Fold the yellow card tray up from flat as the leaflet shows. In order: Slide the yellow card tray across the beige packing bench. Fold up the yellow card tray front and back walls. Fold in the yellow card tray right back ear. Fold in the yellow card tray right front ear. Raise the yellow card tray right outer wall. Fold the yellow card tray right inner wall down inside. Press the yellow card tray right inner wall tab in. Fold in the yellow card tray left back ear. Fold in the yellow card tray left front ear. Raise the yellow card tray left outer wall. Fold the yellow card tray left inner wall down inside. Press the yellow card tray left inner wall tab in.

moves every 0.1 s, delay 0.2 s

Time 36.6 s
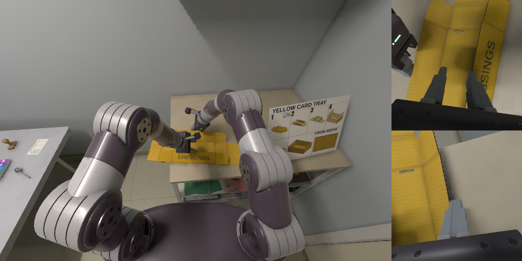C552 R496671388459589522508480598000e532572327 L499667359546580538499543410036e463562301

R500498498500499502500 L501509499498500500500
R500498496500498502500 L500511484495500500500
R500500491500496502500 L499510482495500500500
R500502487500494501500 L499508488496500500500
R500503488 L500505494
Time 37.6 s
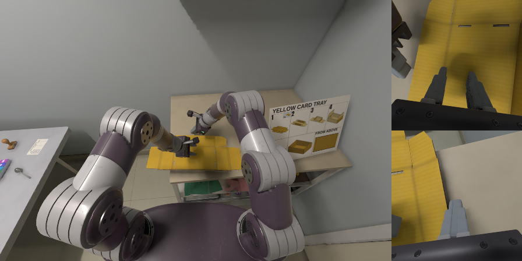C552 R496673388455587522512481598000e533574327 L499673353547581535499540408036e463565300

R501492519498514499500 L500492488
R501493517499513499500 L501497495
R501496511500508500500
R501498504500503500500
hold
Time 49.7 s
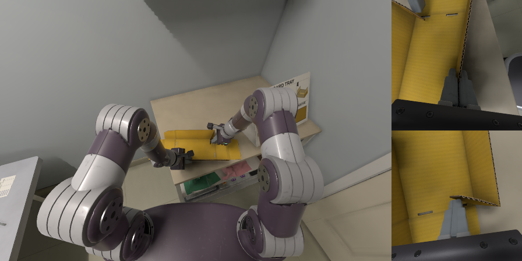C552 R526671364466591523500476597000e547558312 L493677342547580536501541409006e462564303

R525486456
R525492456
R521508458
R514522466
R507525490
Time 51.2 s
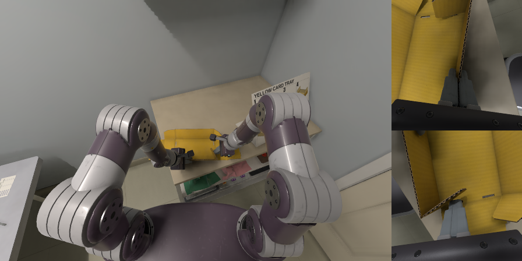C552 R526674355466591522500476597000e548561310 L493677343547580537501541409006e462564303

R544496515501499506500
R546498506501500501500
R547500497501501496500
R547502489500502493500
R545503484500502493500
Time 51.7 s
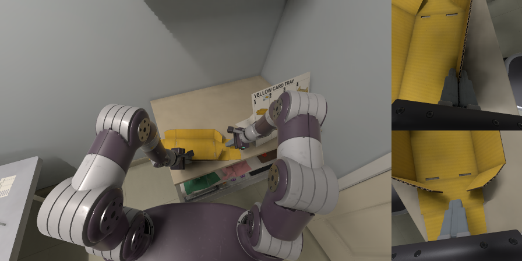C552 R551673362460588524500474597000e563563313 L493677343547580537501541409006e462564303

R535503484500501494500
R523503486500501495500
R511502491
R503500496
hold
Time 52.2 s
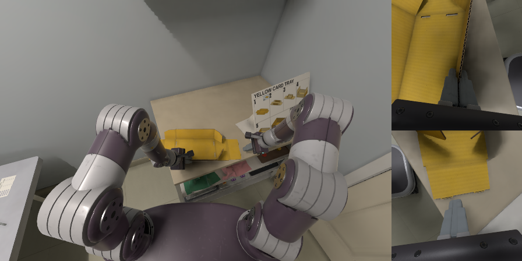C552 R567674355468591525500474596000e570562309 L493677343547580537501541409006e462564303

hold
R499499499500500499500
hold
R499502499500500500500 L499496499500500499500
R499507500500500501500 L498491499500500496500
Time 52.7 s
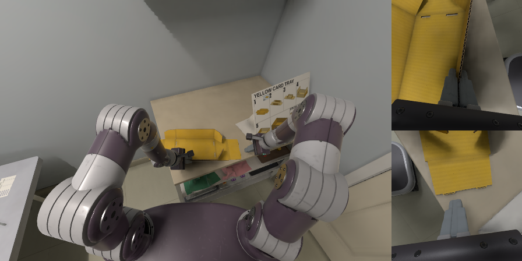C552 R568674355469592525500474597000e570562309 L493677343547580537501541409006e462564303

R499509500500499502500 L498488499501500494500
R499510500500499502500 L498488500500500493500
R490505499500499505500 L498490500500500495500
R474496499500498509500 L499495499
R467484500501497510500 L500501499500500501500
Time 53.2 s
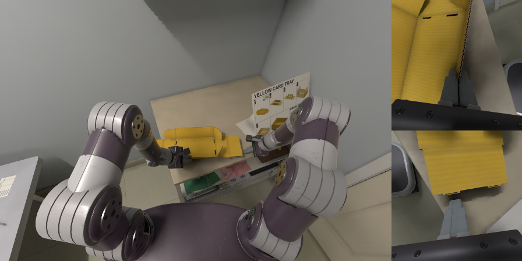C552 R564679355462590524500475597000e572566311 L492672343554576537505541409006e458561303

R471474499500497510500 L500507499500500503500
R473470498500498508500 L504509501501500504500
R473471498500499504500 L504511500501500504500
R470480498500499502500 L502508499501500504500
R467497499 L500504499
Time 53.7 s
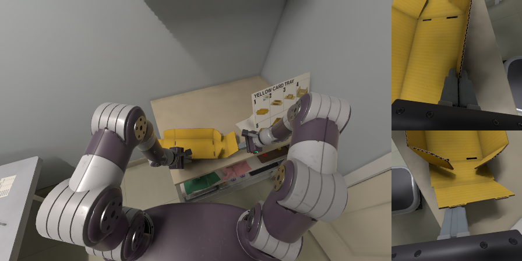C552 R549665356451584523500474597000e565559308 L493677343548580537502541409006e461563303

R471510499 L500501499
R479516499 L501501499
R484512500 L502501499
R483505499 L503501499
R480501498 L503501499
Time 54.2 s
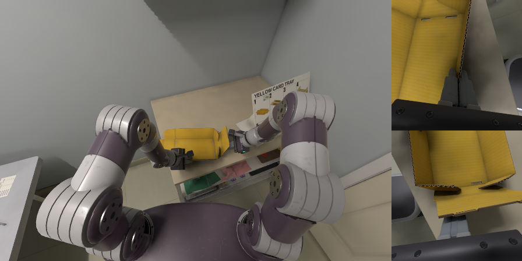C552 R536670356450584522500474597000e559561310 L494677343548579538502542409006e462564303

R478499498 L503500499
R494501499
R523504500
R539505500501502500518 L502501499499501501530
R539504498502505500500
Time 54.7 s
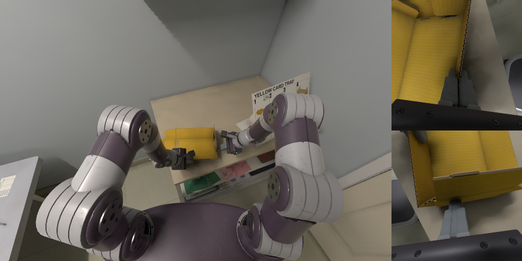C552 R535671356450584522500474597000e558562311 L495677343548579538502542409006e463564303

R528501493503509499540 L500500498500501502500
R515498485504514498538
R508495476505517497540 L493491494
R505492467505517496538 L485478485
R503493470504513497500 L482469486499500500500
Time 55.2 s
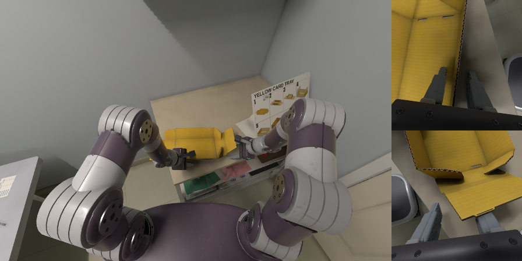C552 R548671347460582540522467592094e562561301 L493675341547580537500541409036e462563301

R501497485 L484466497496500501506
L488473516494499502500
L493484533493499502500
L497491543492500502506
L499496545491500502500
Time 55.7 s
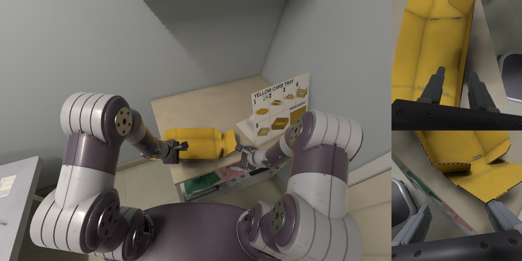C552 R549670342465582545528464589094e560559293 L487661348545584530500533406049e457549300

L499499544492499502505
L500501543492499501500
L501502543492499501504
L502504543492499501500
L502506538493499501503
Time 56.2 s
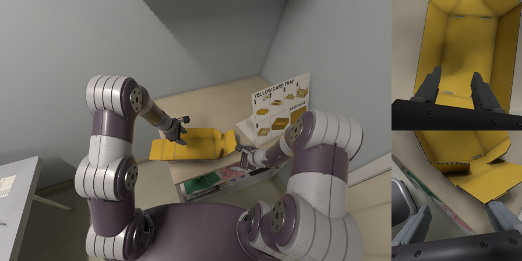C552 R549670342465582545528464589094e560559292 L487662372542590514500516401057e458556317

L502506528495500501500
L502503517498500501500
L501500506
hold
hold
